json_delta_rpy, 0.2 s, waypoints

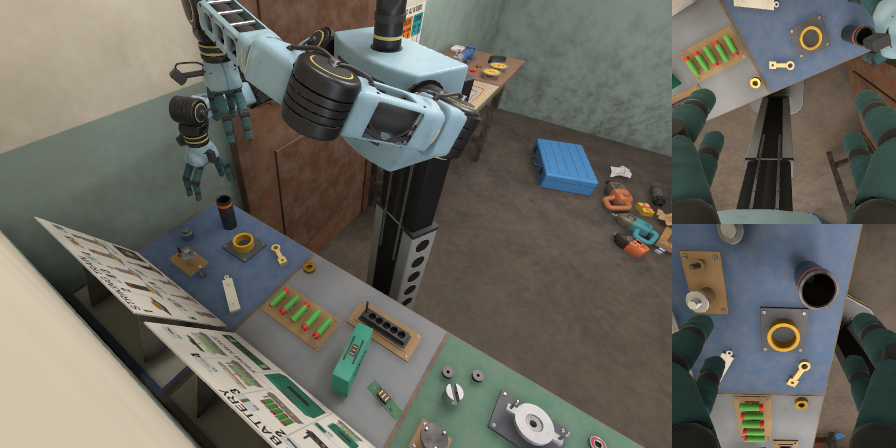R 462 -226 1074, 0 0 -100, -89 -45 0, 100, tips 19 -59 132, 19 57 133, -19 57 133, -19 -57 133. L 399 -65 1320, 0 0 -100, -1 -100 0, 100, tips 19 59 133, 19 -58 133, -19 -58 133, -19 58 133. Base. Camera 537 637 1675, -36 -63 -69, -88 48 2

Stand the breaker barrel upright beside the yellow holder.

{"right": {"position": {"x": -5.3, "y": -6.3, "z": -6.5}, "rotation": {"roll": 0.0, "pitch": 0.0, "yaw": -5.5}, "grip": 0.83, "thumb": {"thumb_x": 0.0, "thumb_y": 3.4, "thumb_z": -1.4}, "index": {"index_x": 0.0, "index_y": -1.8, "index_z": -1.9}, "middle": {"middle_x": 0.0, "middle_y": -1.4, "middle_z": -1.9}, "ring": {"ring_x": 0.0, "ring_y": 1.3, "ring_z": -1.9}}, "left": {"position": {"x": -19.0, "y": 17.0, "z": -56.5}, "rotation": {"roll": 0.0, "pitch": 0.1, "yaw": 0.4}, "grip": 0.84, "thumb": {"thumb_x": 0.0, "thumb_y": -3.5, "thumb_z": -1.9}, "index": {"index_x": 0.0, "index_y": 1.4, "index_z": -2.2}, "middle": {"middle_x": 0.0, "middle_y": 1.4, "middle_z": -2.2}, "ring": {"ring_x": 0.0, "ring_y": -1.4, "ring_z": -2.2}}, "base": {"forward": 0.5, "left": -0.3, "turn_left": -0.1}}
